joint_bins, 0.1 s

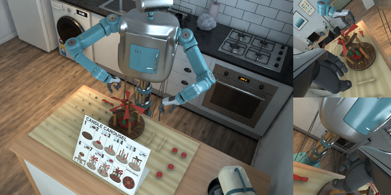R joints 69 42 -81 103 110 -80 -84, 329 -133 1107, 1 3 -100, -76 65 1, 14, tips 16 26 124, 15 67 125, 6 43 74. L joints 52 39 -31 85 87 -94 -54, 478 237 1180, 0 0 -100, -10 100 0, 21, tips 16 -29 125, 24 -64 125, 7 -65 126. Torso joints 508. Base. Camera 1481 278 2264, -70 -12 -70, -24 97 8

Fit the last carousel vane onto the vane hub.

122 125 122 121 121 125 109 36 128 128 128 128 128 128 128 128 128 128 128 128 128 128 128 128 54 128 128 128 128 128 128 128 128 128 127 128 128 128
